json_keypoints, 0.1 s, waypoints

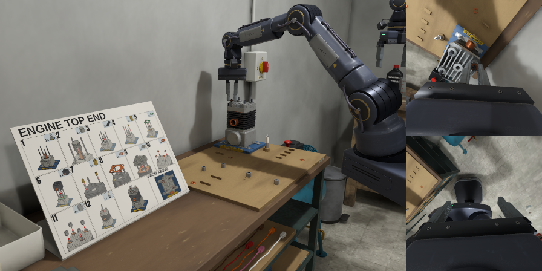R 341 -125 1209, 0 0 -100, 0 -100 0, 110. L 556 447 1069, 0 0 -100, 40 91 0, 16. Base. Camera -724 959 1298, 92 -28 -27, -29 -96 0
{"right": {"points": [340.9, -124.6, 1329.5, 340.6, -59.7, 1209.4, 340.6, -189.7, 1209.5]}, "left": {"points": [556.2, 446.3, 1189.3, 563.4, 463.4, 1069.4, 548.8, 430.3, 1069.2]}, "base": [0.0, 0.0, 0.000]}

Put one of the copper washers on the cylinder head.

{"right": {"points": [340.7, -124.5, 1329.5, 340.5, -59.6, 1209.5, 340.4, -189.6, 1209.5]}, "left": {"points": [556.1, 446.2, 1184.3, 562.5, 461.6, 1064.4, 549.4, 432.0, 1064.3]}, "base": [-0.1, 0.1, -0.001]}
